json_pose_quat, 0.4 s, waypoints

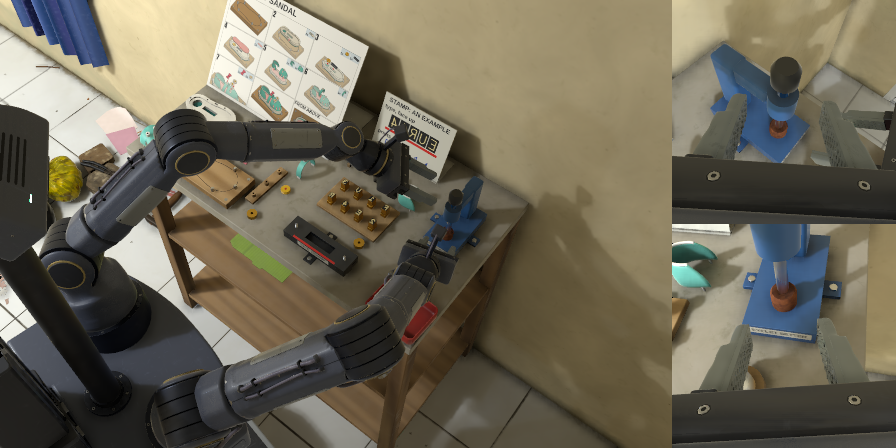R 678 -187 77, 75 33 -57, 41 -91 0, 50. L 704 -117 197, 58 -59 -56, -71 -71 0, 56. Base. Camera -33 -665 1354, 38 43 -82, 76 -65 0
{"right": {"position": [0.678, -0.187, 0.077], "rotation": [0.095, -0.867, -0.185, -0.453], "gripper": 0.050}, "left": {"position": [0.704, -0.117, 0.197], "rotation": [0.180, 0.817, -0.338, 0.431], "gripper": 0.056}, "base": [0.000, 0.000, 0.000]}

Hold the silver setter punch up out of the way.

{"left": {"position": [0.744, -0.158, 0.171], "rotation": [0.180, 0.817, -0.338, 0.432]}}
